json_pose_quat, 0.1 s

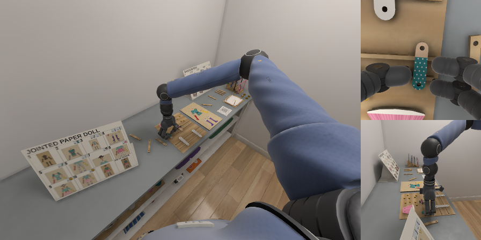R 711 -71 25, 0 -1 -100, -49 87 -1, 22, tips 0 -23 159, 15 21 160, -15 22 160. Base. Camera 138 -23 724, 70 -16 -69, -22 -97 0
{"arm": {"position": [0.711, -0.071, 0.025], "rotation": [0.000, -0.255, 0.967, -0.004], "gripper": 0.022, "thumb": [0.000, -0.023, 0.159], "index": [0.015, 0.021, 0.160], "middle": [-0.015, 0.022, 0.160]}, "base": [0.000, 0.000, 0.000]}

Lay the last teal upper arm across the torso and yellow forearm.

{"arm": {"position": [0.711, -0.071, 0.024], "rotation": [0.000, -0.259, 0.966, -0.003], "thumb": [0.000, -0.022, 0.158]}}
